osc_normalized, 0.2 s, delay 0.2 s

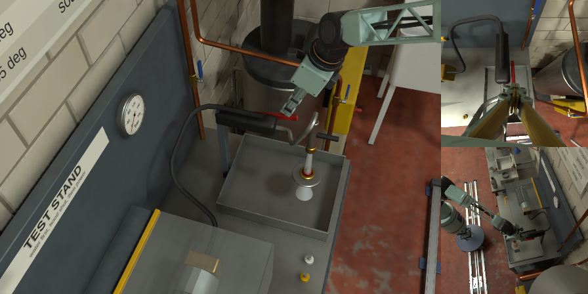R 837 -551 387, 34 -6 -94, -17 -98 0, 0. Camera 662 314 1337, 26 -56 -79, -94 -34 -7

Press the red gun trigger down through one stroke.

[0.068, 0.001, 0.128, -0.004, 0.004, -0.001, 0.55]
